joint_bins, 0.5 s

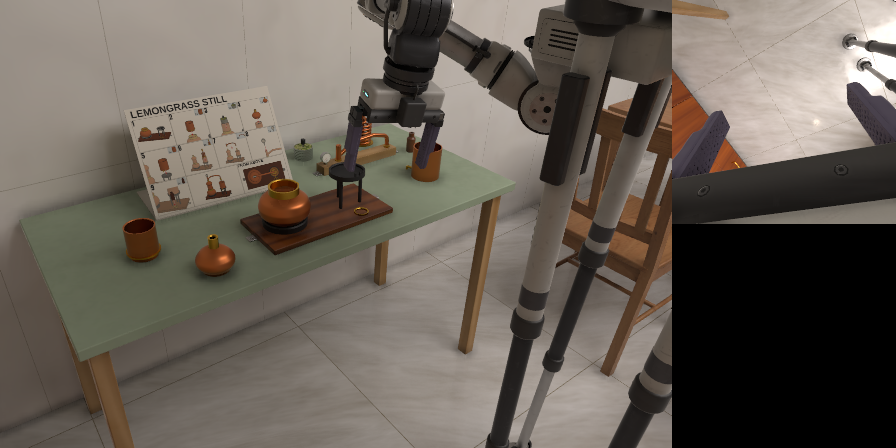R joints -27 114 -72 116 112 -99 -13, 259 407 1141, 14 6 -99, -34 -93 -11, 110. Torso joints 676. Base. Camera -283 964 1493, 65 -55 -52, -64 -77 1

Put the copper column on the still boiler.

128 128 128 128 128 128 129 255 128 236 120 128
